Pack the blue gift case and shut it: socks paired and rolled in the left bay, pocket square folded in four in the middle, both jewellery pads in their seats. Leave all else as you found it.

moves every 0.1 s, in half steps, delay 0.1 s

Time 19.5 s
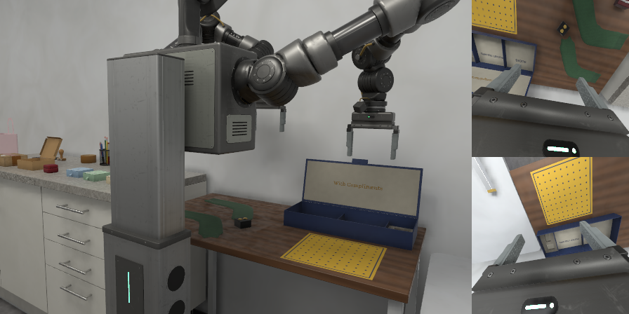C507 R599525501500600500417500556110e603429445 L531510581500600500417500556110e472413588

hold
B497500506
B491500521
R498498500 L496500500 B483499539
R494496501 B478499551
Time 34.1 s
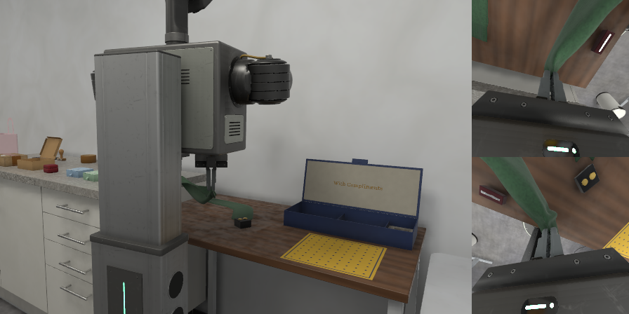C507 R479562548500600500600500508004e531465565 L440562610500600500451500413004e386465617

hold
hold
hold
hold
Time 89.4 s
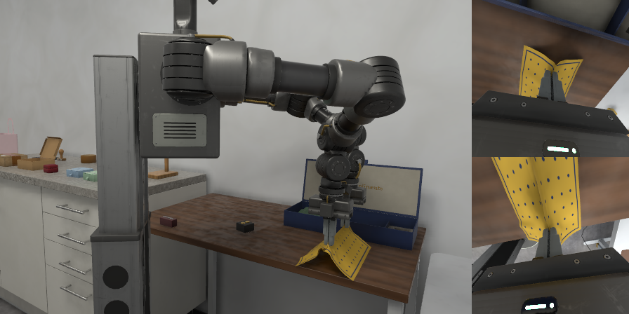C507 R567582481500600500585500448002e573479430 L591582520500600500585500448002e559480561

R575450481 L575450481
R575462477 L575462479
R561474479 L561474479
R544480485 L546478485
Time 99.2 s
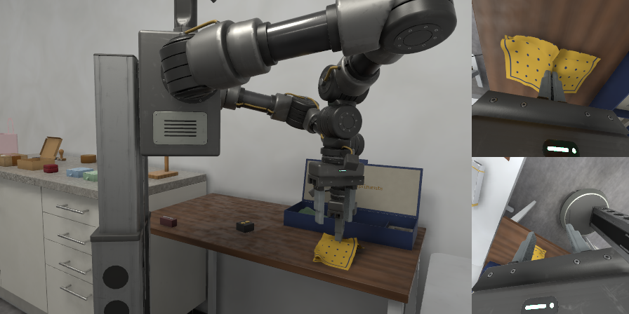C507 R555553434500600500404500473060e564456381 L581590505500600500553500585002e558492554

L502404500e509424509
L502400500e505408507
L500394500e502392500
L498396500e498398502
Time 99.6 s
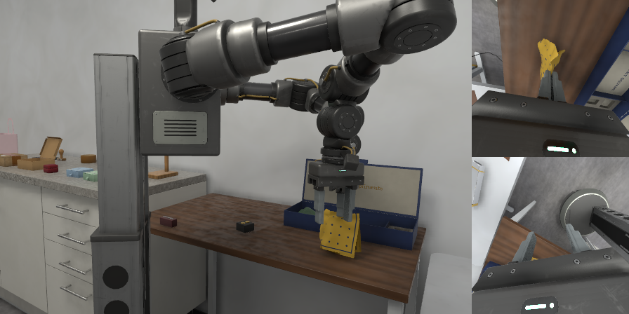C507 R555553434500600500404500473060e564456381 L581568505500600500553500585002e560477556

L498414500e495428505
L500440500e494444501
L500470500
hold
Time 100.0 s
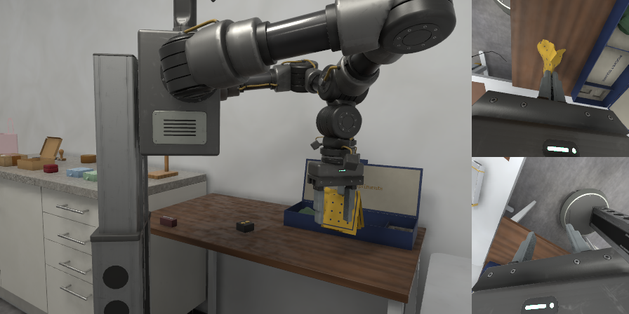C507 R555553434500600500404500473060e564456381 L581553505500600500553500585002e559461557

L500500500
hold
hold
hold
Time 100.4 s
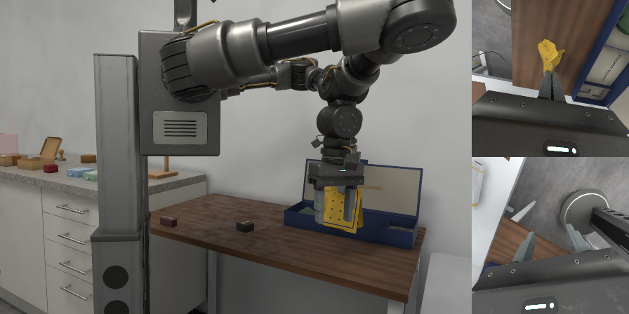C507 R555553434500600500404500473060e564456381 L581552505500600500553500585002e559459556

L512500518502500498500
L526500537507500495500
L544500566511500491500
L558500586515500490500
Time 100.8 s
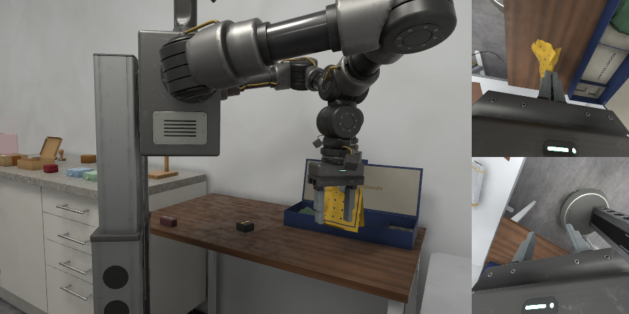C507 R555553434500600500404500473060e564456381 L585552510502600503554497584002e558459558

L567498599518500488500
L570500603520500488500
L570500601520500488500e497490510
L568498601520500486500
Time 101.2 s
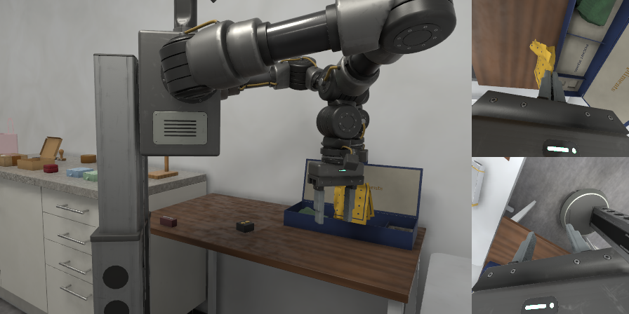C507 R555553434500600500404500473060e564456381 L596552527508599513553485583002e558458562

L568496601520500486500
L568500601520500486500
L567506597520500488500
L563512592520500488500
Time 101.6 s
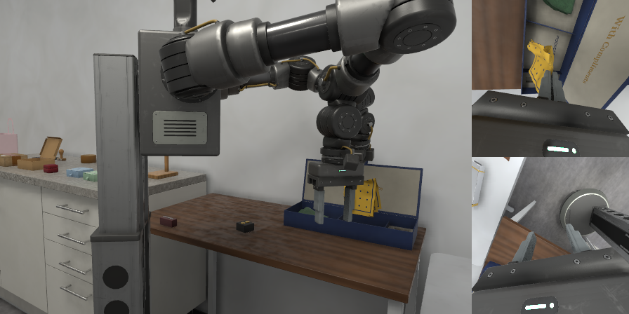C507 R555553434500600500404500473060e564456381 L612552549517595527551468580002e557458564

L553524575515500490500
L538536555511500489500e505552507
L525548539511502491500e503562508
L518556530509500493500e504568502
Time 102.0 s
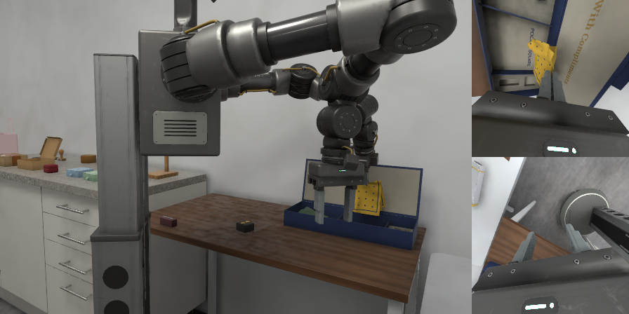C507 R555553434500600500404500473060e564456381 L621557564523590536548457576002e558465564

L514560518e503566494
L505562507502500498500
L497564494
L488562482
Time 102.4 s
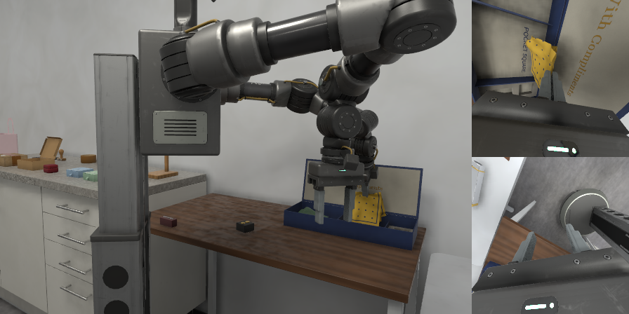C507 R555553434500600500404500473060e564456381 L623570567525589539547454575002e559478563

L481558472498500502500e495550491
L474556463494500503500e495542495
L473554458491500505500e495538491
L475554459491500505500
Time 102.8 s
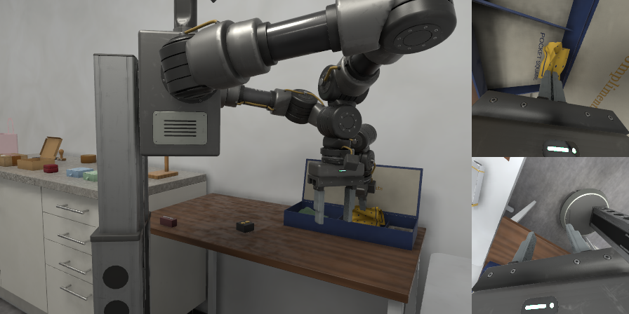C507 R555553434500600500404500473060e564456381 L620580562524589538548455575002e558487561

L475554459491500507500
L475552461489500507500
L476544463487500506500
L478538467487500506500
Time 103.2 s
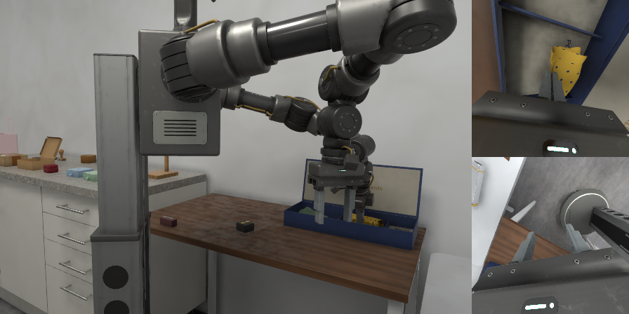C507 R555553434500600500404500473060e564456381 L615592553519593531550463579002e557494558

L483526474489500507500
L486518480493500505513
L493506489
hold
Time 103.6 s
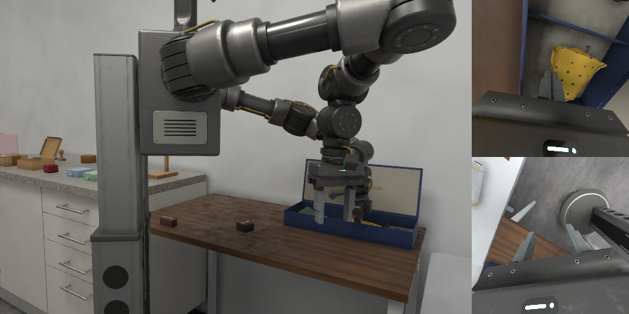C507 R555553434500600500404500473060e564456381 L611597548516595525551470581007e556498556

L500494500
L500492500
L497476496
L491454489
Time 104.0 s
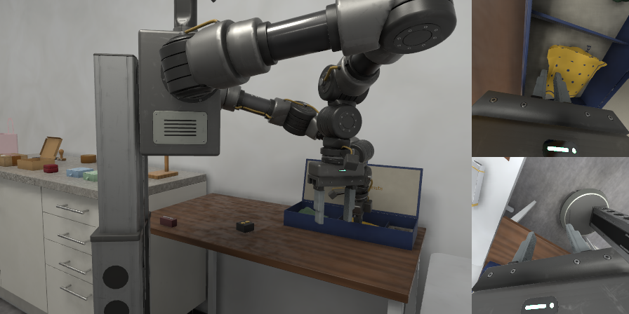C507 R555553434500600500404500473060e564456381 L611596548516595525551470581015e556497557

L486420482498502500500e510436533
L476394479498502502500
L461382491498508504500e503408555
L443386507497512506500e492394569
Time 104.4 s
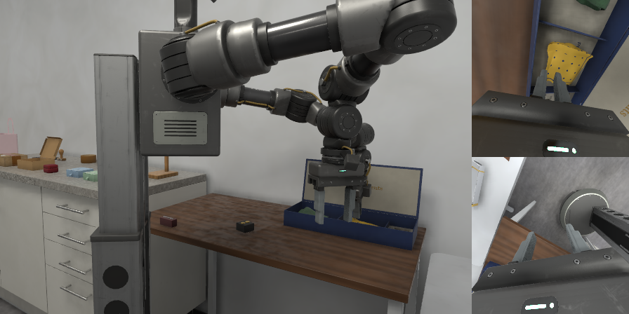C507 R555553434500600500404500473060e564456381 L609582544516596524552471580015e558486563

L423404535495520507500e479386592
L407426555493524511500e465410605
L397444570490528515500e449436621
L396450576490530515500
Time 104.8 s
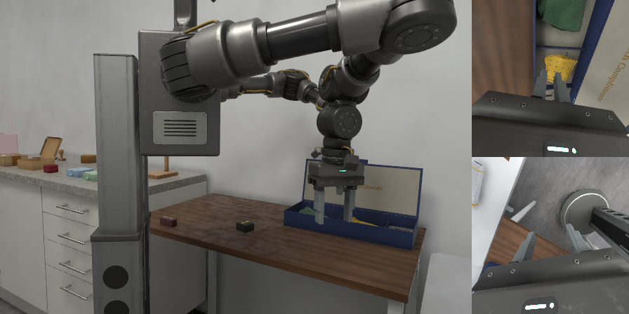C507 R555553434500600500404500473060e564456381 L592561551515597518564477573015e554466580

L396454578490532515500
L394454576490532513500
L394454576490532513500
L394454576490532513500
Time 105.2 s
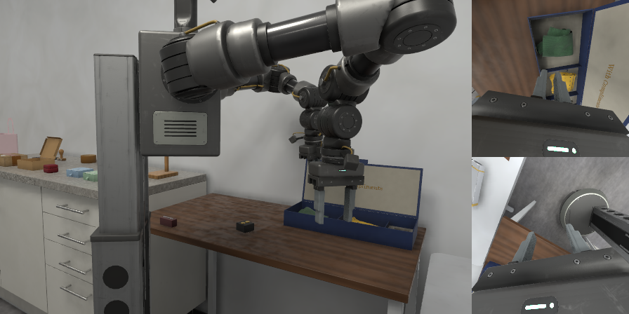C507 R555553434500600500404500473060e564456381 L575553564510599510579486560015e540458604

L396454574490530515500e394474594
L403456571490528513500e394470578
L421466557493524511500e413470554
L443476539495518509500e437480535
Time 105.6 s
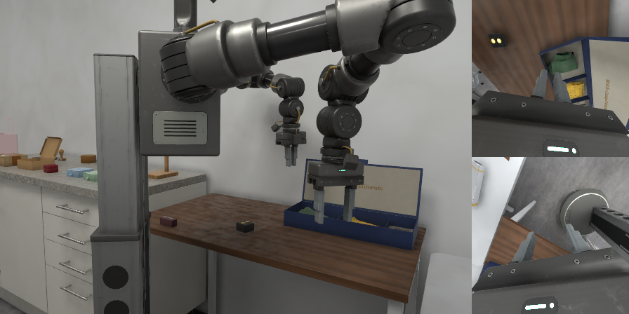C507 R555553435500600500404500473060e564456381 L552543581503600501591496541015e519453623

L472488519
L491496507
hold
hold
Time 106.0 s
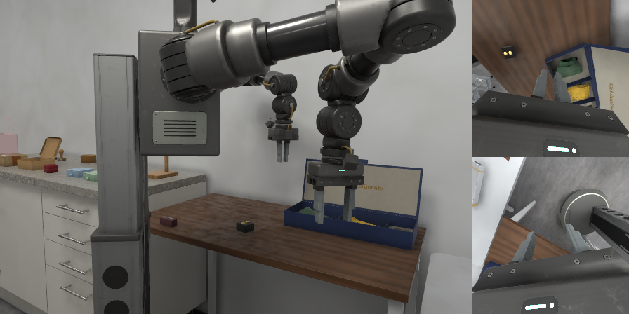C507 R555553434500600500404500473060e564456381 L547540584500600500593500536015e511450628

hold
B500500502
B500500506
B500500513
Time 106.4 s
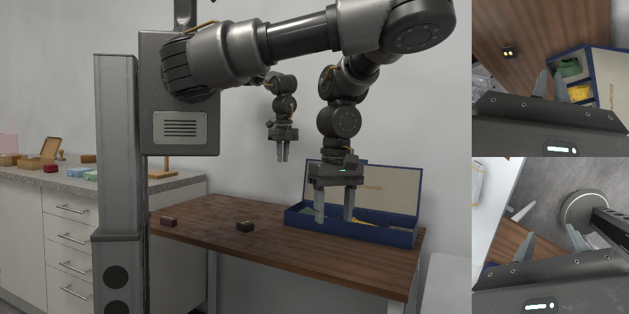C507 R555553435500600500404500472060e564456381 L547540584500600500593500536015e511450628

B500500521
R500500502 L498500502 B500500529
B500500536
B500500542
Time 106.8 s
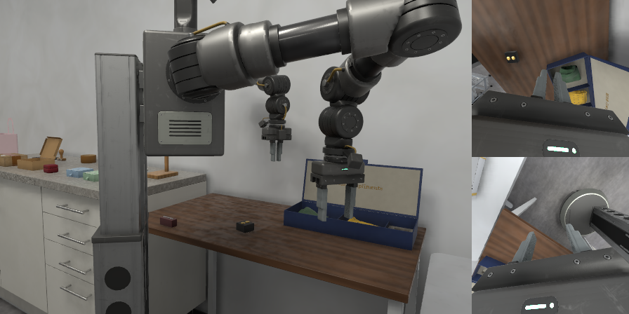C507 R558553440500600500406500467060e570456388 L541540589500600500591500541015e502450631

L498500502 B500500548
B500500554
R500500502 B500500561
B500500565
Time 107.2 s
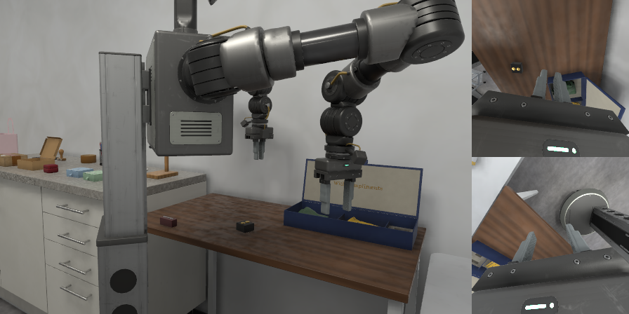C507 R563553458500600500412500452060e582456405 L522540602500600500583500556015e481450636

B500500570
B500500574
B500500578
L498500500 B500500580
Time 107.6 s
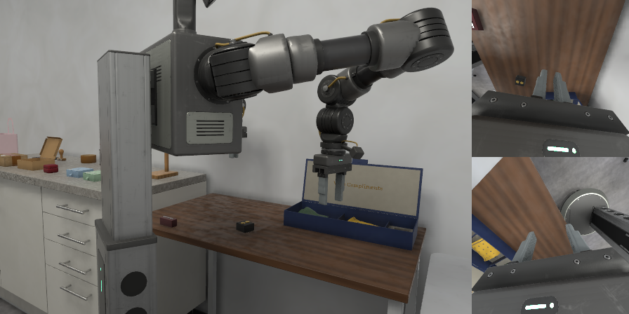C507 R565553481500600500424500435060e595456433 L495540614500600500570500572015e449450639

B500500583
B500500584
B500500585
B500500587
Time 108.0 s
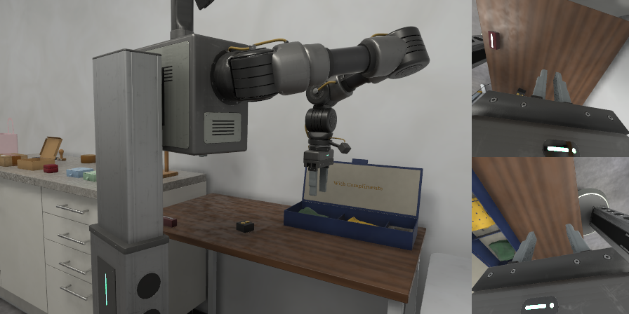C507 R562553508500600500442500418060e602456468 L461541620500600500550500587015e411451633

B500500585
B500500586
B500500583
B500500582
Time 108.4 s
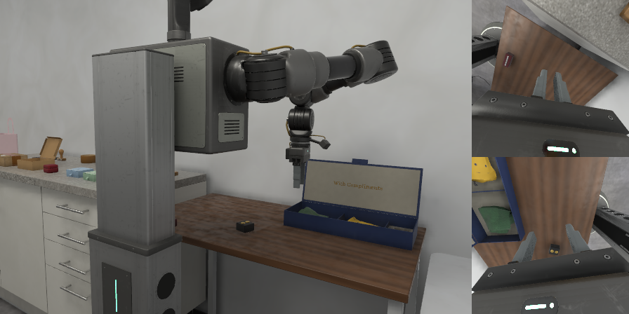C507 R552553535500600500465500406060e601456506 L426541617500600500527500596015e374451617

B500500580
B500500576
B500500571
B500500566
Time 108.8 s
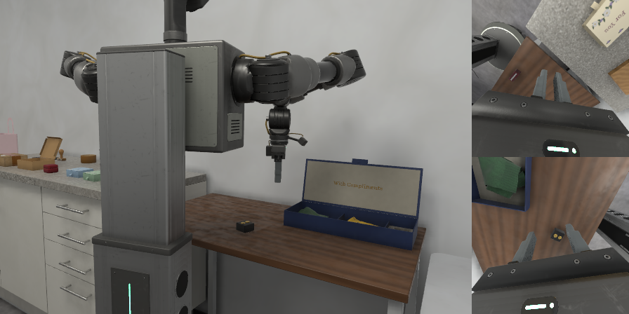C507 R537553556500600500487500401060e591456540 L396541607500600500504500600015e344451594

L502498500 B500500563
B500500557
B500500551
B500500545
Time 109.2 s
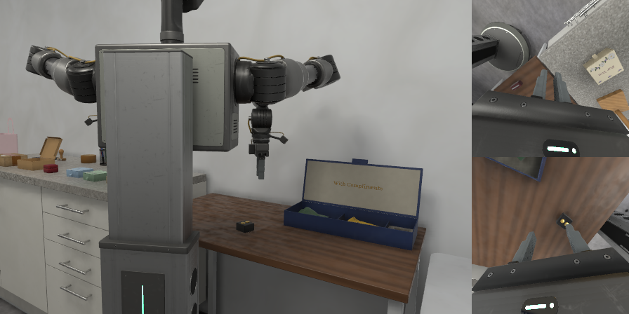C507 R522553569500600500505500400060e578456564 L374540594500600500486500599015e325451571

B500500538
R502500498 L502500500 B500500531
L504500500 B500500524
B500500517
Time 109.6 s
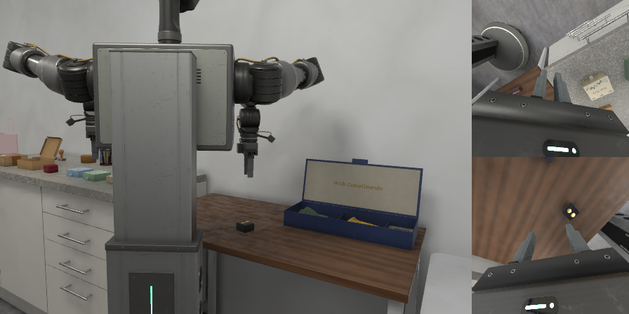C507 R512553576500600500516500401060e567456578 L363541585500600500475500597015e316451556

R502500498 B500500510
L502498500
R502500500
hold
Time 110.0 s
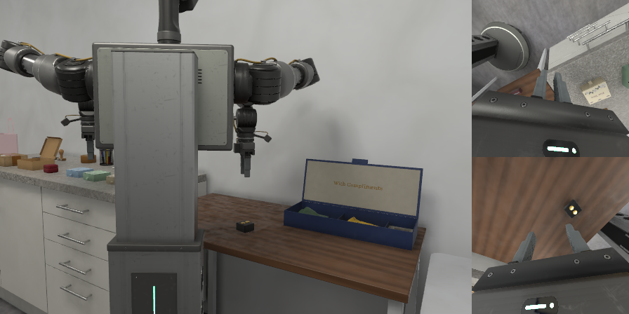C507 R510553577500600500519500402060e564456582 L360541583500600500472500596015e313450551

hold
hold
R478506497500506500494
R453514492500514500500
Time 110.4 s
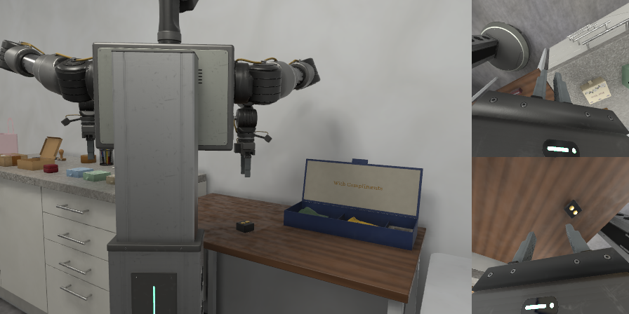C507 R510553578500600500518500402060e564456582 L361540583500600500473500596015e314450551

R417524488500526500500
R389532486500536500500
R371536484500540500500e351534546
R369538480500540500500e349536534
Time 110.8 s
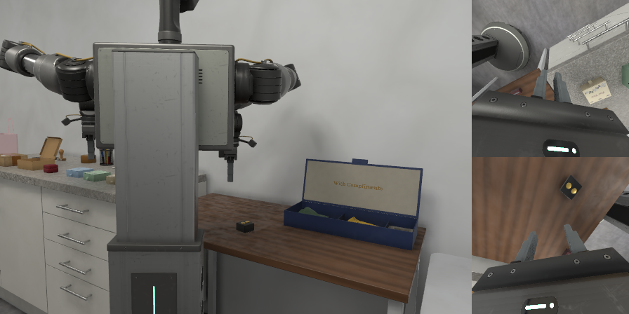C507 R493559575500600500499500400054e547460590 L361540583500600500473500596015e314450551

R369538480500540500500e356536523
R371540480502542502500e362542509
R371540480502542502500
R373544481500540502500
